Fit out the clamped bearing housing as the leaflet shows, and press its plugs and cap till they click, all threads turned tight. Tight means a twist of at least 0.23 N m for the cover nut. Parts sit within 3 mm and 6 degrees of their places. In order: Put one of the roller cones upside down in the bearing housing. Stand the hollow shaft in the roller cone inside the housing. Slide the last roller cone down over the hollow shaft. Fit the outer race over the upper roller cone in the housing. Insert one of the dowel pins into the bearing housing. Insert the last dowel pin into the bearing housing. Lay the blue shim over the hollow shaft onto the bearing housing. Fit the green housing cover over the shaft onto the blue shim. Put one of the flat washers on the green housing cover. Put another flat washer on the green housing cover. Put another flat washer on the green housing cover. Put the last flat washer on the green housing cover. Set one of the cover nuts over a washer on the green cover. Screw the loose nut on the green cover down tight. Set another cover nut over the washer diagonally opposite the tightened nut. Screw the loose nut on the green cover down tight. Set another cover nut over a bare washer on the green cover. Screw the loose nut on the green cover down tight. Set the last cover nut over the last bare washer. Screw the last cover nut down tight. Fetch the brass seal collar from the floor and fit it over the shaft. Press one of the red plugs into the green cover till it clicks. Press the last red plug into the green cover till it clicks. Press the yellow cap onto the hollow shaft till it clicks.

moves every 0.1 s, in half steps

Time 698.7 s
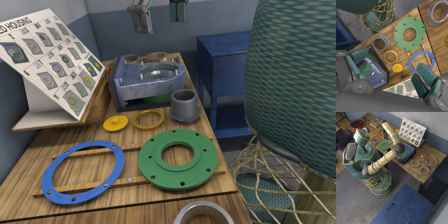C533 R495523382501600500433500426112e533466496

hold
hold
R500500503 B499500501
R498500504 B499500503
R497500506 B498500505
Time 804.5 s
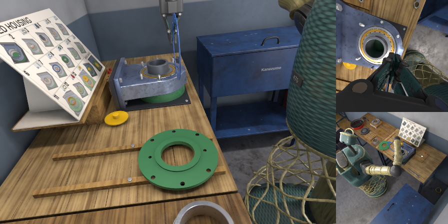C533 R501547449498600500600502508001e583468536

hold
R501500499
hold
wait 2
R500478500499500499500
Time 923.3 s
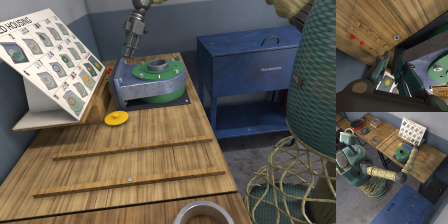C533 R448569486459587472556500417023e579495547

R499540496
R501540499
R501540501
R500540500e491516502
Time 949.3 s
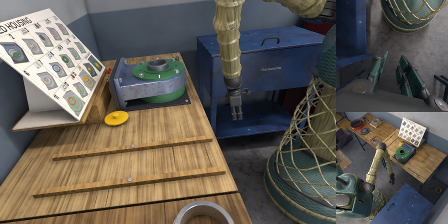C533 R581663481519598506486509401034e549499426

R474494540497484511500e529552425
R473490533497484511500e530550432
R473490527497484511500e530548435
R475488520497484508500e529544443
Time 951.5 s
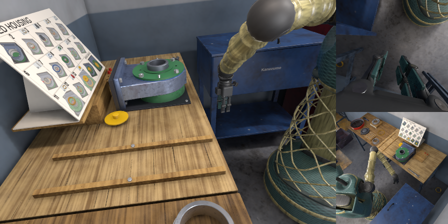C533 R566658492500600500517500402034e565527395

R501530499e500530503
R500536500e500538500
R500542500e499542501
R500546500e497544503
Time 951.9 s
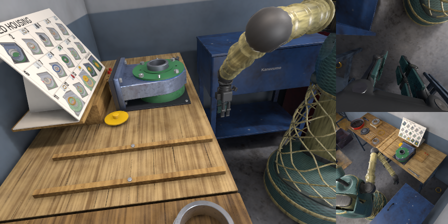C533 R566666491500600500517500402034e565535395

R501544501e499544501
R500544500e500546500
R501540499e500540500
R501534499e501538501
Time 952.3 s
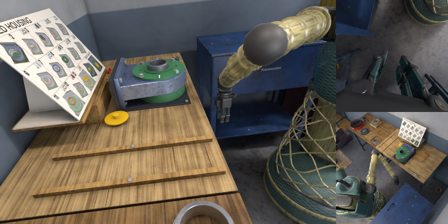C533 R566676491500600500517500402034e565544395

R501534501e500536500
R500538500e500538500
R500540500e500540500
R500540500e500540500
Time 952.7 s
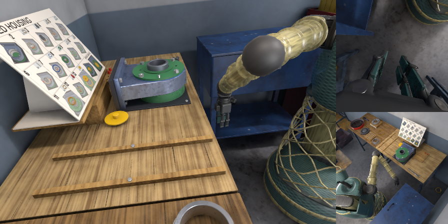C533 R566684492500600500517500402034e565553395

R500540500e500542500
R500536500e500538500
R501532499e501532501
R501536499e500536503
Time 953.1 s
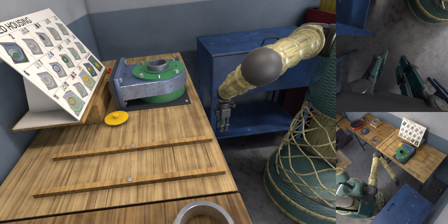C533 R566692491500600500517500402034e565561395

R500542500e500546503
R500542500e500544500
R500538500e500540500
R500532500e501532501
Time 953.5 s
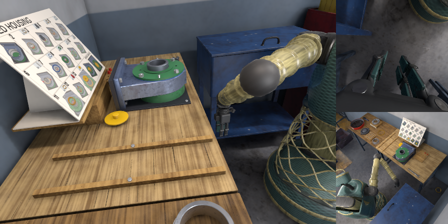C533 R566701491500600500517500401034e565570395

R500536500e500538503
R501542501e500544500
R500544500e500546500
R500538500e500538500
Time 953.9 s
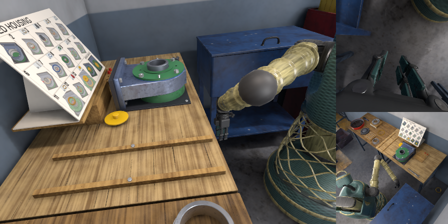C533 R566710492500600500517500402034e565579395

R500538500e500540500
R501536499e501540501
R501540499e500538500
R500540500e500540500
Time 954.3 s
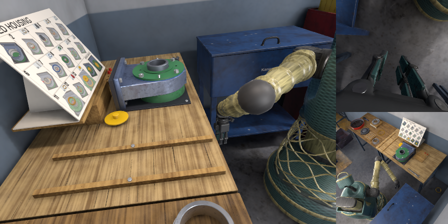C533 R566718491500600500517500402034e565587395

R500538500e501540501
R500540500e500544503
R500544500e500546500
R500540500e501540501
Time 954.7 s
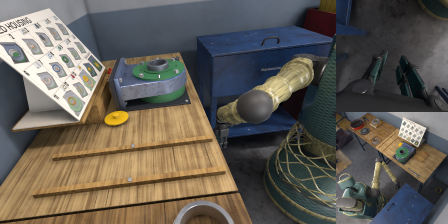C533 R566727491500600500517500402034e565596395

R500540500e500540500
R500540500e500544503
R500542500e500542500
R500544500e499544501
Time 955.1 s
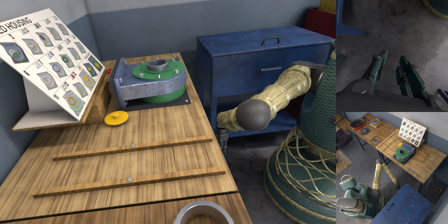C533 R566736491500600500517500402034e565605395

R500538500e499538501
R500532500e500532500
R501532499e501536501
R501536499e503538500
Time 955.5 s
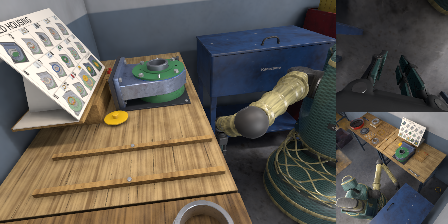C533 R566744491500600500517500402034e565613395

R500538500e500540503
R500536500e501540501
R500532500e501534501
R500524500e501528501
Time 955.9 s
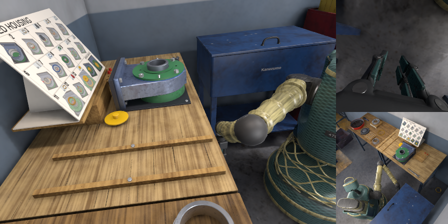C533 R566752491500600500517500402034e565621395

R500518500e501520499
R500510500
R500506500
hold
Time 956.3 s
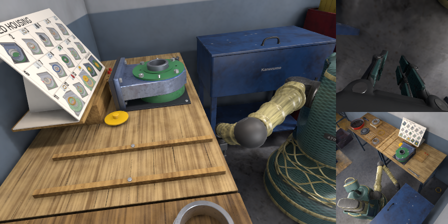C533 R566755491500600500517500401034e565624395

hold
hold
hold
R500506500e500508500
R500516500e500518503
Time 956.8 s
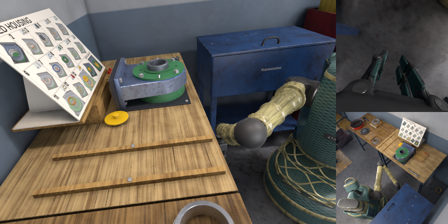C533 R566756491500600500517500402034e565625395

R500530500e500530500
R500540500e499540501
R500544500e497542503
R501544501e499546501
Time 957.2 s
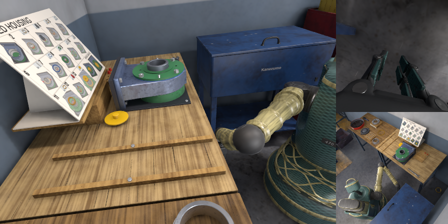C533 R566765492500600500517500402034e565632395

R500540500e500542500
R500532500e500534500
R501528499e500528503
R501534499e501534501
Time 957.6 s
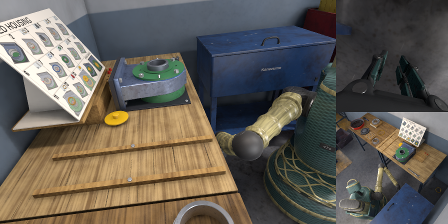C533 R566772491500600500517500402034e565640395

R500540500e501542499
R500542500e500544500
R500532500e500536503
R500534500e500534500
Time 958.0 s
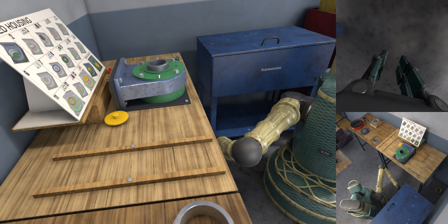C533 R566781491500600500517500402034e565649395

R500538500e500540503
R500542500e500542500
R500542500e500544500
R500534500e500538503
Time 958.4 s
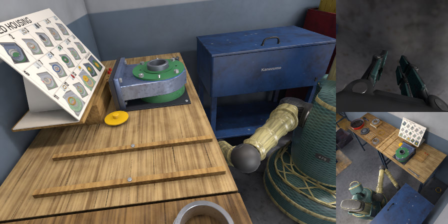C533 R566790491500600500517500402034e565658395

R500532500e500534503
R500528500e503532500
R500520500e503524500
R500506500
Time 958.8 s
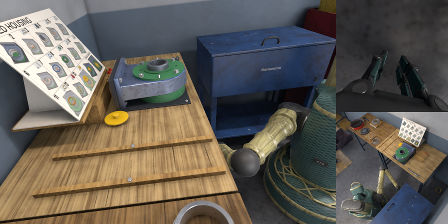C533 R566794492501600500517500401034e565664395

hold
hold
hold
hold
hold
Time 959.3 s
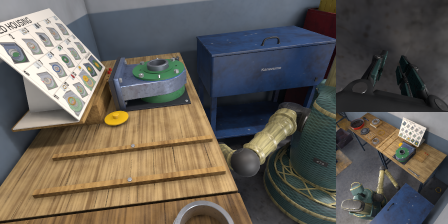C533 R566795491500600500517500402034e565664395

B505500497
B513500492
B522500487
B530500483
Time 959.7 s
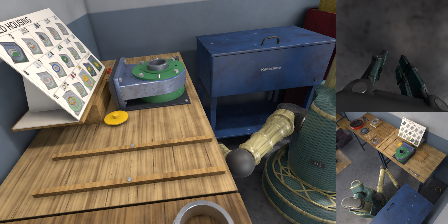C533 R562794491500600500515500401034e560664395

B538499478
B544499474
R501500501 B550499472
B557498468
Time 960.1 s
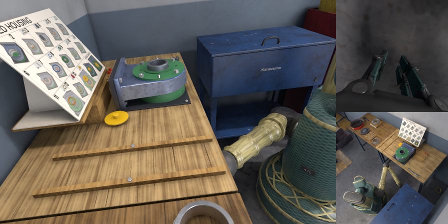C533 R550794490500600500507500400034e542664394

B562498464
B566498463
B569498461
B569497460
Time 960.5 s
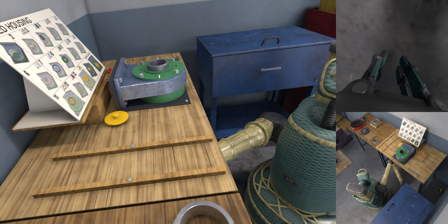C533 R532794490500600500495500400034e514664396

B571497459
B571497461
B570498462
B567498463
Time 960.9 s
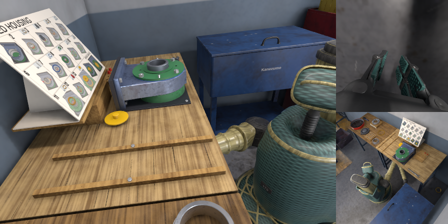C533 R514795492501600500483500401034e484664401

B563498463
B560498464
B555498469
B549498473
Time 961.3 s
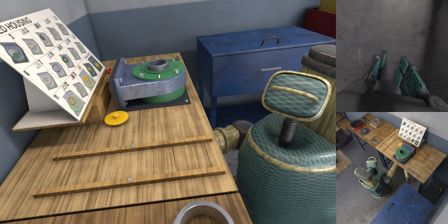C533 R499795496501600500473500404034e459664408

B542499477
B534499481
B527499484
R499500499 B519499490
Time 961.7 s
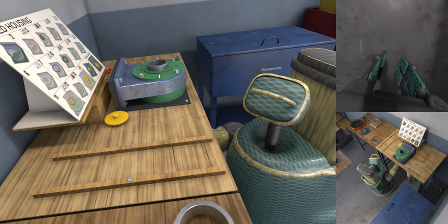C533 R491795498501600500467500405034e445664414

B511499495
hold
hold
hold
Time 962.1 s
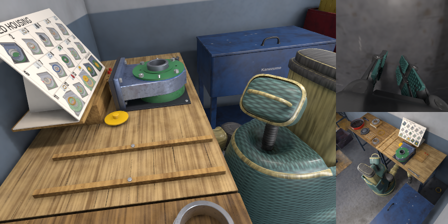C533 R489795498501600500467500406034e442664414

hold
R488488511500492500500 B500500500
R475474523500482500500
R457454536500470500500
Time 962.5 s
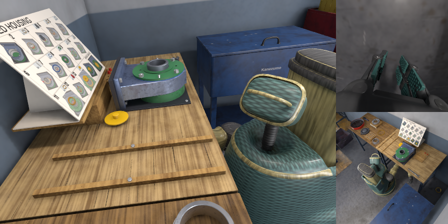C533 R486791501501600500476500403034e442662415

R443442550500460500500e503468497
R435434557500454500500
R432432559500452500500
R432432559501452501500
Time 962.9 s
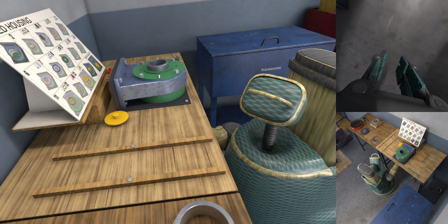C533 R471776514501600500510500401034e443654416

R434434558501452501500
R432432559500452500500e501476516
R431430561500452500500
R435434557501454501500
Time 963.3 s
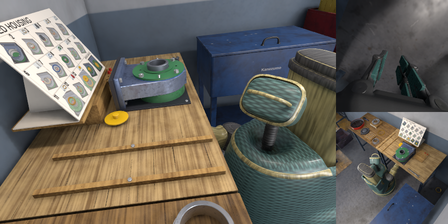C533 R457762527501600500545499411034e443648420

R440438553501456501500
R453454540501466501500
R469470526500478500500
R484484512
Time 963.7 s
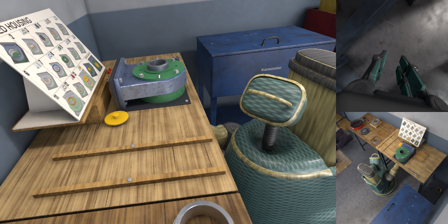C533 R447753534501600500564499423034e443643425

R496494504501498501500
hold
hold
R494494517500500500500
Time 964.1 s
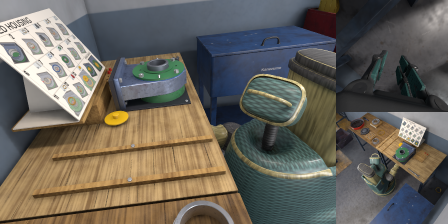C533 R447752535500600500564500423034e443643425

R484484536
R475476561
R468474578
R468480592
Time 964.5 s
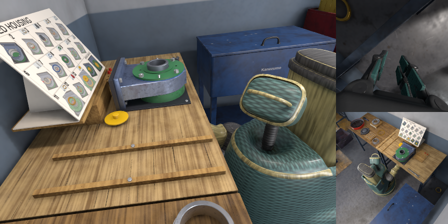C533 R441748549500600500564500423034e442643436

R466486599
R466494599
R467496601
R467498601
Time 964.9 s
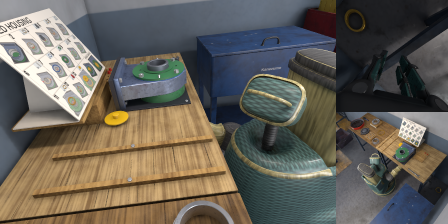C533 R434746571501600500564499423034e440647455

R467500601
R467510598
R466518596
R468534589
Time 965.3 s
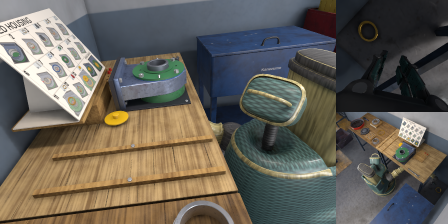C533 R427749592501600500564499423034e442654476

R474548578
R477562564
R479572554
R481576550
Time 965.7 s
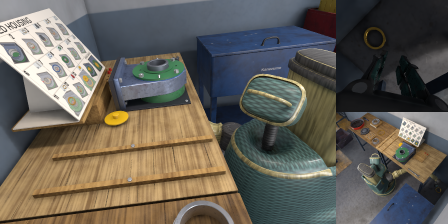C533 R422763606501600500564499423034e445667492

R482578549
R482578549
R482578546
R486572538
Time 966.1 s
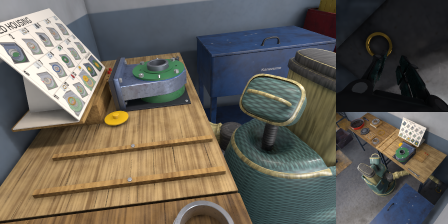C533 R419780617501600500564499423034e451682506

R489566526
R491560514
R494554508
R496546504
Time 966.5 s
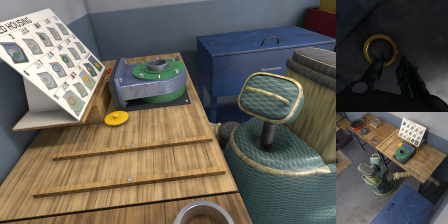C533 R417795621501600500564499424034e455692513

R499536501
R499520499
hold
hold
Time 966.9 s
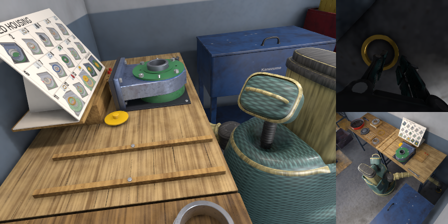C533 R417798621500600500564500423034e456696514

hold
hold
hold
R500506500
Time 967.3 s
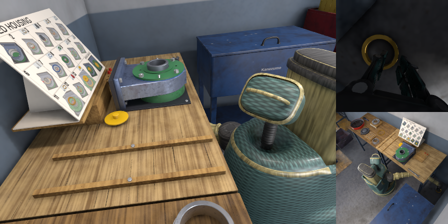C533 R417798621500600501564500423034e457696514

R499508499
hold
hold
hold
